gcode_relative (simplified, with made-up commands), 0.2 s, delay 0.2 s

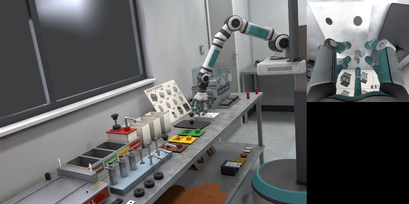R 543 340 64, 20 0 -98, 79 59 16, 66, tips 0 -41 147, 39 -12 147, 17 23 147, -31 43 147, -27 -9 147. Base. Camera -358 2139 616, 57 -79 -21, -82 -56 -14

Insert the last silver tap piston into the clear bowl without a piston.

G91 G1 X0.0 Y0.0 Z0.0 A0.0 B0.0 C0.0 S60.0
M100 (middle) -5.6 -7.6 0.5
M100 (little) 8.6 2.9 0.6
